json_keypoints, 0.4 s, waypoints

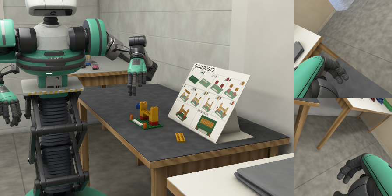R 471 -215 127, -1 -1 -100, 87 50 -1, 22, tips 15 28 124, 24 65 125, 6 65 125, -10 40 66, -21 39 59. L 431 265 189, 0 0 -100, -92 40 0, 31, tips 15 -24 125, 24 -69 126, 7 -69 125, -10 -40 66, -22 -39 60. Base. Camera 1790 -234 499, -90 37 -23, 38 92 0
{"right": {"points": [471.3, -213.6, 246.9, 452.2, -225.7, 127.2, 489.1, -204.7, 126.7], "thumb": [15.3, 28.0, 123.9], "index": [23.8, 65.4, 125.3], "middle": [6.3, 65.5, 125.0], "ring": [-10.0, 40.0, 65.7], "little": [-21.3, 39.5, 59.2]}, "left": {"points": [430.9, 265.2, 309.4, 407.4, 275.5, 189.5, 453.7, 255.1, 189.3], "thumb": [14.8, -23.9, 124.7], "index": [23.8, -69.4, 125.6], "middle": [6.5, -69.5, 125.3], "ring": [-10.0, -40.3, 66.0], "little": [-21.5, -39.3, 59.7]}, "base": [0.0, 0.0, 0.000]}

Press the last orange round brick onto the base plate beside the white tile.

{"done": true}
